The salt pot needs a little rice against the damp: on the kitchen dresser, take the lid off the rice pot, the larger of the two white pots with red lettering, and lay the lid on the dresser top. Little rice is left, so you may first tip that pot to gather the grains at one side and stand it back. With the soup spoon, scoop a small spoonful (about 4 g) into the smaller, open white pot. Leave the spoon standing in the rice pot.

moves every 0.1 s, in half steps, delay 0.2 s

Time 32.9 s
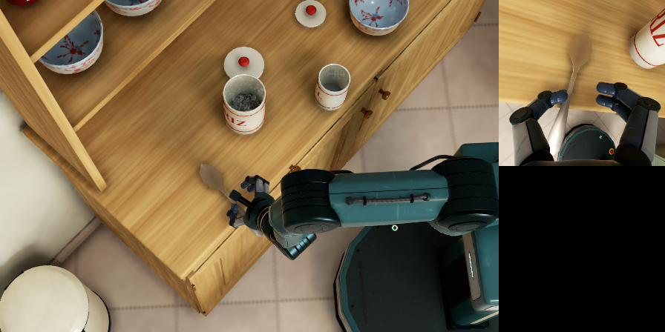C571 R498872362452566557550468580034t500476608i510524609m490524610e528775332

R536500484544458511500
R536500484544460511500
R534500485542460512500
R532500485542460510500
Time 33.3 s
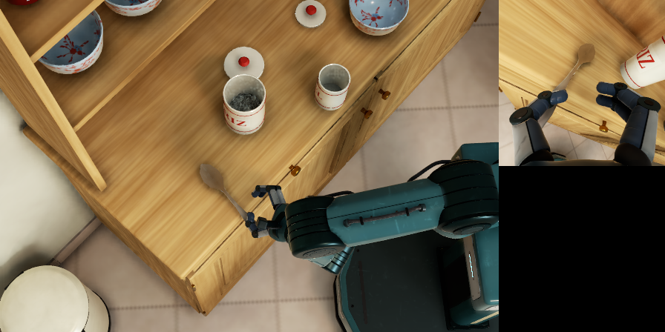C571 R504872359432547557531448580034t500476608i510524609m490524610e531789325

R532500487544460509500
R531502489544458511500
R527506490542458510500
R521508493536464509500
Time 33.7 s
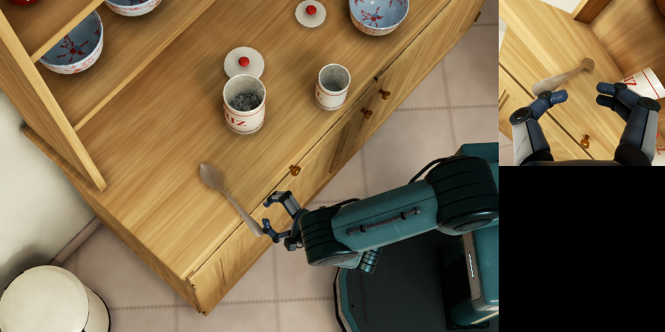C571 R512872354412522542511423563034t500476608i510524609m490524610e537805325

R513510494532468509500e539540528
R510510497531468507500e546534523
R508514499536466509500e553528544
R506518499540462508500e556528574
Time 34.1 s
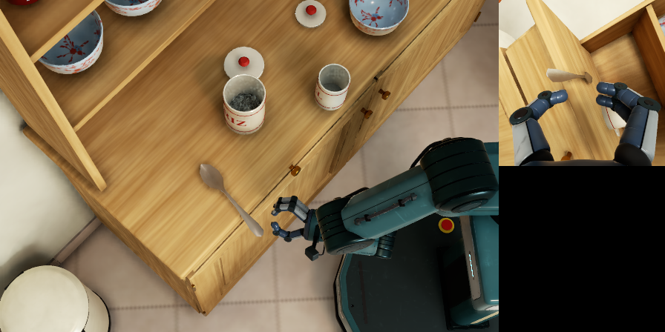C571 R515873352403508524504411545034t500476608i510524609m490524610e546816333

R502522500542458508500
R498524500542458508500
R494526501542458510500
R494522501538460508500
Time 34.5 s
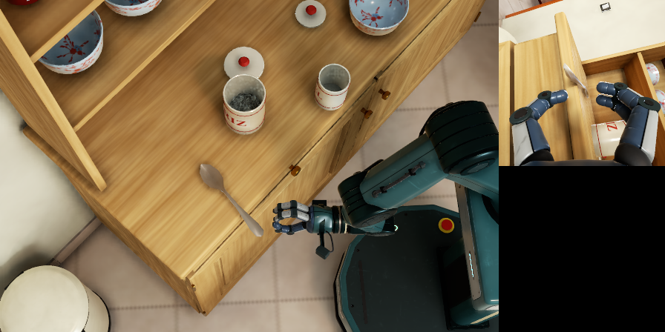C571 R515877351400498495501401514034t500476608i510524609m490524610e557822347

R500512500523476505500
R502504498508490501500
hold
hold
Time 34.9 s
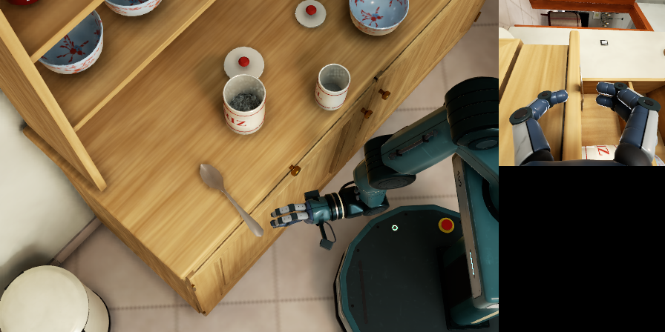C571 R515881351404495473507400494034t500476608i510524609m490524610e569826366

R500500500500500498500
hold
R479498495
R452498487
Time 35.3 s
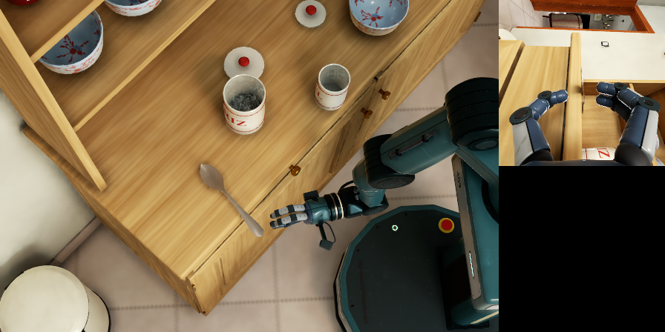C571 R515881350404496473506400493034t500476608i510524609m490524610e569826366

R447496484
R464498489
R483498495
hold
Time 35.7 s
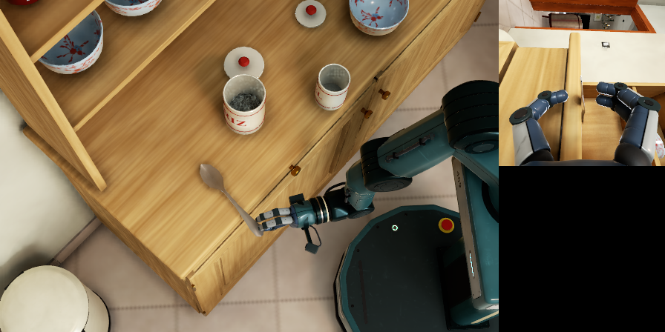C571 R506881348404496472506400493034t500476608i510524609m490524610e567826364

hold
Rt500503500i500498500m500498500
Rt500506500i500495500m500494500
Ri500495500
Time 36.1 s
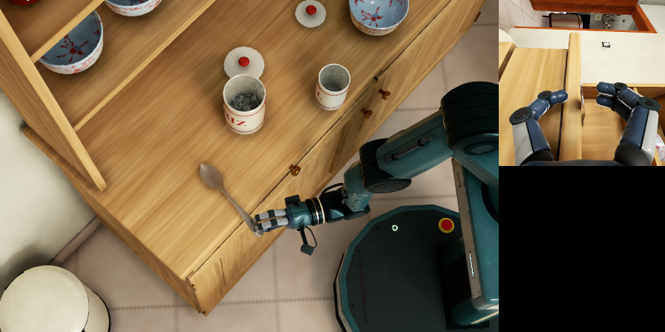C571 R504881348404497473505400493034t500476608i510524609m490524610e567826364

Ri500495500m500494500
Ri500495500m500494500
Rt500501500i500495500m500494500
Rt500502500i500495500m500494500
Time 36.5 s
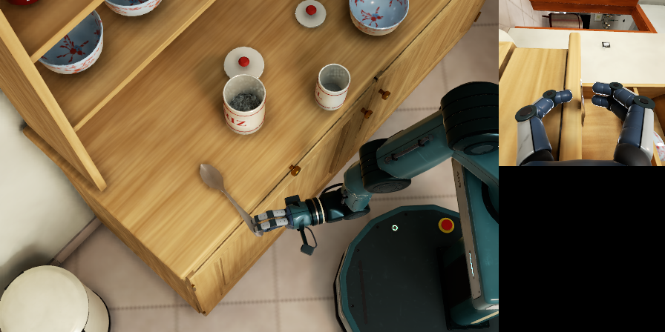C571 R504881348404497473505400493024t500481608i510519609m490518610e567826364

Rt500503500i500495500m500494500
Rt500504500i500495500m500494500
Rt500504500i500495500m500494500
Rt500504500i500495500m500494500
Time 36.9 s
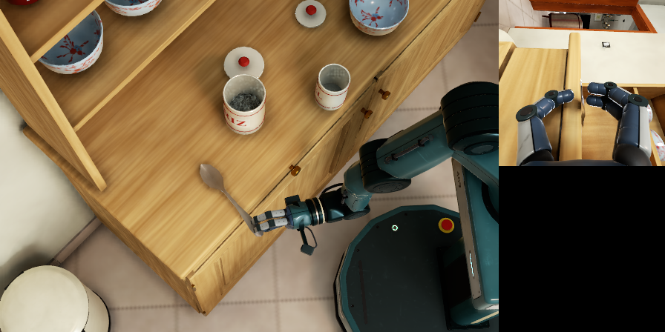C571 R504881348404497473505400493014t500484609i510513609m490511610e567826364

Rt500504499i500495500m500499499
Rt500505500i500495500
Rt500505500i500495500
Rt500505500i500500499
